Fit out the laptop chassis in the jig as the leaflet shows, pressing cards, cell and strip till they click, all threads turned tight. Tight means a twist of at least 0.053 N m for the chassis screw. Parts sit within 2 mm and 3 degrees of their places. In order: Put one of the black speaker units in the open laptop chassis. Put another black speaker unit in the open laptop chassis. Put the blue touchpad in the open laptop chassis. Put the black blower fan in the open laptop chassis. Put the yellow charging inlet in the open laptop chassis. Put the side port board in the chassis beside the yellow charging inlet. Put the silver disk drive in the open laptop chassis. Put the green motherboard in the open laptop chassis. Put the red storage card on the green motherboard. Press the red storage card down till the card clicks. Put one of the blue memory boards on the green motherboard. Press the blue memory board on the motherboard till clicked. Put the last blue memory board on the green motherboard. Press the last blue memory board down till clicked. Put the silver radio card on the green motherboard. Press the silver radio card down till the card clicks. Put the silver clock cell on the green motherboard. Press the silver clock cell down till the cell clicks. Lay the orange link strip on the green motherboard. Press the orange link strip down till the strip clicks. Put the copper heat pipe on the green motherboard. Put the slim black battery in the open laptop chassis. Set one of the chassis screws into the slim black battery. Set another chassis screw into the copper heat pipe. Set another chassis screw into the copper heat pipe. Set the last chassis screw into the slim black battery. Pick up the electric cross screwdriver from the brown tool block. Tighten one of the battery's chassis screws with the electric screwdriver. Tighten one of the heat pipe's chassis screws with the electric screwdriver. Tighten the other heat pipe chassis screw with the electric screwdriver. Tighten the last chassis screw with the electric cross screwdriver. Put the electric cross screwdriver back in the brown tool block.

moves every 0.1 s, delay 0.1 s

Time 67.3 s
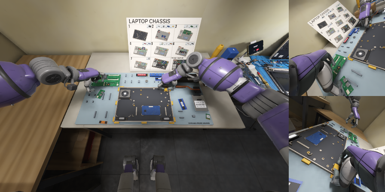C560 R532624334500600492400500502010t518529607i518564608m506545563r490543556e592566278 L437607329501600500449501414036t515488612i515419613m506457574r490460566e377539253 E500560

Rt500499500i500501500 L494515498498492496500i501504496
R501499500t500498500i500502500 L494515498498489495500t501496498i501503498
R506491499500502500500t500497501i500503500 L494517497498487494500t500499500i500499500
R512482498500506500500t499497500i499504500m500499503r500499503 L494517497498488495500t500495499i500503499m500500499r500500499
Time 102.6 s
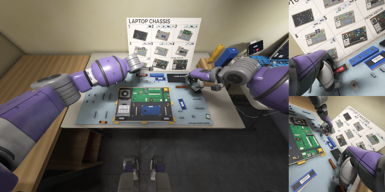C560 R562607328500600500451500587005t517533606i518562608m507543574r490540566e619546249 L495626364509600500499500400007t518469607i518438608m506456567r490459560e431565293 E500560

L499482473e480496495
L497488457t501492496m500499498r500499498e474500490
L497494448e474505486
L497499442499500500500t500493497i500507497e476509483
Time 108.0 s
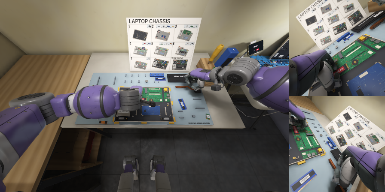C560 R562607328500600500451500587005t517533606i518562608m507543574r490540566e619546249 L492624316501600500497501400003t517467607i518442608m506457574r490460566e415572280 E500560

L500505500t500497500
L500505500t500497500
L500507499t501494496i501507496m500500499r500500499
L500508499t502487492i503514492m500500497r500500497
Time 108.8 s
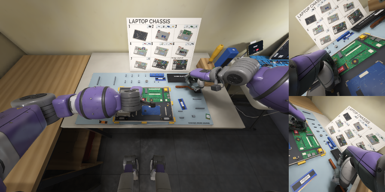C560 R562607328500600500451500587005t517533606i518562608m507543574r490540566e619546249 L492626317501600502497502400000t518460602i520448603m506457571r490460563e415573280 E500560

Lt501493498i501506499m500500497r500500497
Lt501495499i501505500m500500497r500500497
Li500504500m500500497
Lt500497500i499503501m500500497r500499498
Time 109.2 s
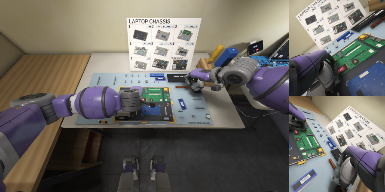C560 R562608328500600500451500587005t517533606i518562608m507543574r490540566e619546249 L492626317501600502497502400000t518460602i521449603m507457567r490460559e415572281 E500560

R500501500500501500500t500498501i500502500 L500509497i499502501
R498503495500506500500 L499500497t500500501i499500502m500500501r500500501
R496506490499513501500t500498500i500501500 L496489498498501501500t500504503i499494504m500500502r500501505
R494507486499523501500 L483480503499503501500t500508503i498491503m500500506r500500507
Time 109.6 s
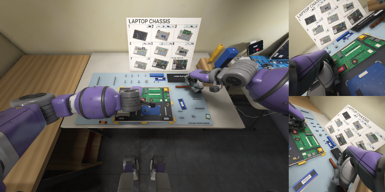C560 R561608326500600500456500590007t517531607i518563608m507543574r490540566e619546249 L491625316501600500497500400000t518460604i519448605m507457565r490459558e415572280 E500560

R494507486500532501500 L469476507500505500500i499491502r500501506
R494506487500538502500 L460480509500508500500r500500504e459471488
R494505489500541502500 L459486509500510500500m500500502e458469484
R495506490500542501500e484529512 L461489510500512500500m500500504e460469481
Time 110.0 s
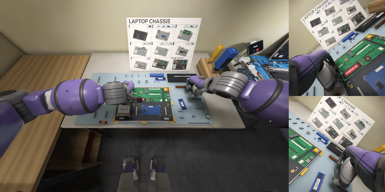C560 R559611321497600500501500600007t517531606i518563608m507543574r490540566e618551247 L479616319500600500488500401005t518467606i518439608m507457570r490460565e404564278 E500560

R496506490501542501500 L462491509500513500500
R496505489501541501500 L462492509500514500500
R495506489500539501500 L464493508500513500500
R495506490500535501500 L468493507500511500500
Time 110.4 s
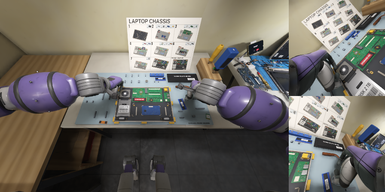C560 R557613316495600504557500582007t517531606i518563608m507543574r490540566e611564252 L463613323500600500469500405005t518468606i518438608m507457574r490460566e389552269 E500560

R496506491500531500500 L472494507500509500500
R495506492500527500500e484504524 L474495506500508500500
R494505493500523500500e497473542 L477495506500507500500
R498504495500520500500e502459545 L479496505499505500500
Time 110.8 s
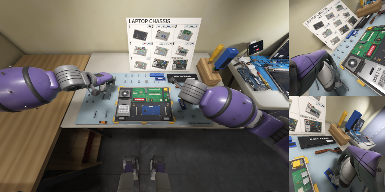C560 R555615313495600507586500551007t517531606i518563608m507543574r490540566e601574258 L451610326500600501457500410005t518468606i518438608m507457574r490460566e382544261 E500560

R500505494499518500500e498464537 L481496504500504500500
R499505493499517500500e494473529 L481497504500504500500
R499507493500516500500e491484522 L479496505500504500500
R498512493500513500500e491497512 L476495506
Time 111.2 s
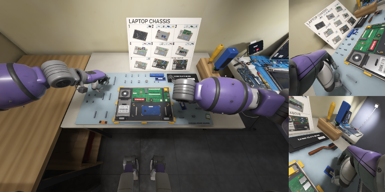C560 R554617311497600509596500528007t517531606i518563608m507543574r490540566e600559274 L443609328500600500451500413005t518468606i518438608m507457574r490460566e379540257 E500560

R498513495499509500500e493504505 L479495504500501500500
R498508497 L489497502
R500504499
hold
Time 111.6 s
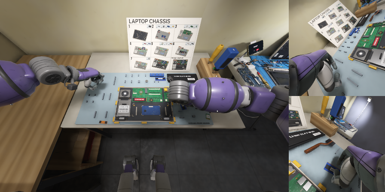C560 R553621309498600509598500517007t517531606i518563608m507543574r490540566e598559277 L436607329500600501450500414005t518468606i518438608m507457574r490460566e377537254 E500560

hold
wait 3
R500499500
hold
hold
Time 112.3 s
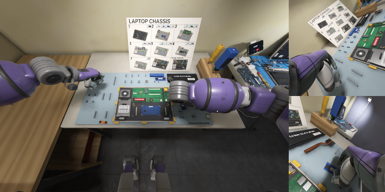C560 R554621309498600508598500518007t517531606i518563608m507543574r490540566e598559277 L436607329500600500450500414005t518468606i518438608m507457574r490460566e377537254 E500560

hold
R500508500
R500515500500500499500
R500516499
R499512500
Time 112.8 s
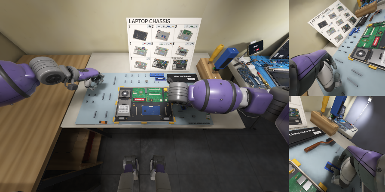C560 R554624309499600508598500517007t517531606i518563608m507543574r490540566e597561277 L436607329500600500450500414005t518468606i518438608m507457574r490460566e377537254 E500560

R500507500
R500503500
hold
hold
